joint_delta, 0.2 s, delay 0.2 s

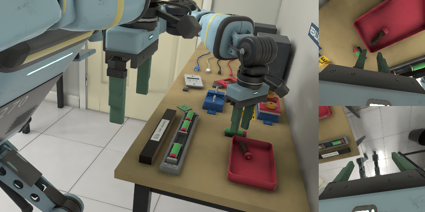R joints 154 36 -86 114 -60 99 -99, 412 -131 236, 0 0 -100, 0 -100 0, 110. L joints 136 33 -102 81 -81 85 6, 613 204 62, 1 1 -100, -65 -76 -1, 31. Torso joints 267. Base. Camera 556 -571 446, -19 88 -42, 96 26 9

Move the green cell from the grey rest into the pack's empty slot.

R501500500499500501500500 L514536480520511491657500
